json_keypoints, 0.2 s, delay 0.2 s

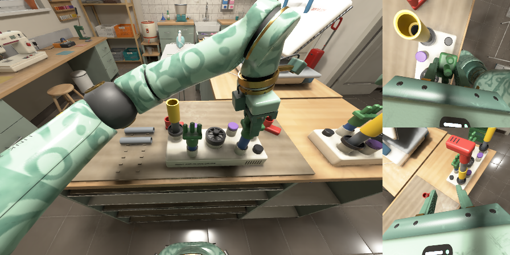R 375 -412 317, 50 -50 -71, -71 -71 0, 47. L 401 -173 183, 0 -25 -97, -100 0 0, 36. Base. Camera 164 -3 430, 69 -2 -72, -3 -100 0
{"right": {"points": [315.1, -351.9, 402.2, 398.3, -387.9, 316.7, 350.9, -435.4, 316.9]}, "left": {"points": [400.3, -142.6, 299.3, 372.6, -172.9, 183.1, 429.0, -173.0, 183.3]}, "base": [0.0, 0.0, 0.000]}

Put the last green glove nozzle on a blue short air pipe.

{"right": {"points": [315.1, -351.8, 402.2, 398.3, -387.8, 316.7, 350.9, -435.3, 316.9]}, "left": {"points": [399.5, -142.1, 273.7, 374.7, -172.4, 157.5, 425.2, -172.5, 157.7]}, "base": [-0.1, 0.1, 0.000]}
